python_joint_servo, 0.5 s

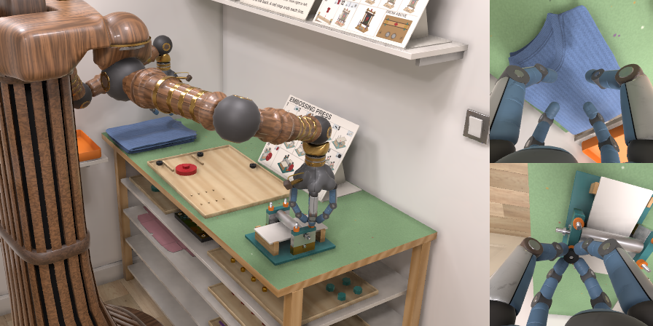R joints 90 92 -110 111 84 -70 -25, 500 -580 122, 0 0 -100, 68 73 0, 21, tips 0 -20 178, 20 0 178, 0 20 178, -20 0 178. L joints 62 48 -58 93 44 -116 98, 665 506 138, 0 0 -100, 0 -100 0, 70, tips 0 45 179, 45 0 179, 0 -45 179, -45 0 179. Torso joints 371. Base. Camera -706 -1751 1030, 57 71 -40, 78 -62 1
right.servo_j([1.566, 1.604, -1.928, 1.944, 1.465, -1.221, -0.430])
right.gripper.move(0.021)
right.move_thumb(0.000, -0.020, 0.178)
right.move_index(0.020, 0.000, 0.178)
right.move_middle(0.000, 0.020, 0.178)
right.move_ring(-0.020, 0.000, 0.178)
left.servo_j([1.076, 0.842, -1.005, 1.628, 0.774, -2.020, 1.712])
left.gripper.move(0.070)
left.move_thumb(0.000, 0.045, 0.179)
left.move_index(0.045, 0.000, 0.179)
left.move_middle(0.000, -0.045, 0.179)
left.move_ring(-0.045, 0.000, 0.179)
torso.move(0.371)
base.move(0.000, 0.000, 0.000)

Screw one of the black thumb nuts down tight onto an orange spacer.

right.servo_j([1.579, 1.571, -1.896, 1.944, 1.450, -1.264, 0.521])
right.gripper.move(0.006)
right.move_thumb(0.000, -0.013, 0.174)
right.move_index(0.010, 0.000, 0.172)
right.move_middle(-0.001, 0.011, 0.173)
right.move_ring(-0.009, -0.001, 0.172)
left.servo_j([1.075, 0.845, -1.002, 1.630, 0.777, -2.024, 1.713])
torso.move(0.368)
